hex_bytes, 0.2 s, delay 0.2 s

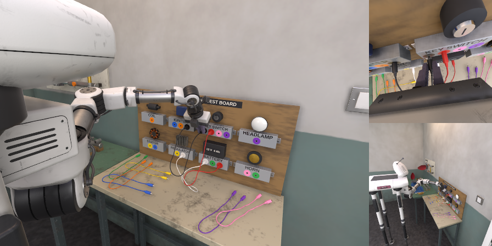R 89 298 843, 27 82 51, 88 0 -47, 12. Base. Camera 563, 1 30 95, 100 -3 0

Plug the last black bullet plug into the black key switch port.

8437F883A7F180C7F7FFA800800800
